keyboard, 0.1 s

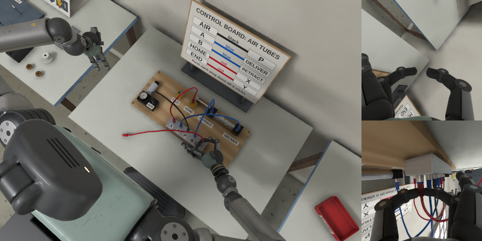R 82 1111 260, -36 37 86, -92 0 -39, 6, tips 0 -14 129, 23 77 145, 0 10 131, -23 86 142. L -357 937 643, 7 82 57, -6 -56 82, 17, tips 0 18 129, 23 -103 129, 0 -17 131, -23 -102 129. Base. Camera 1182, -1 95 30, 100 1 0

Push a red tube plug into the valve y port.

R> z2 thumb 0 -2 1 middle 0 4 1
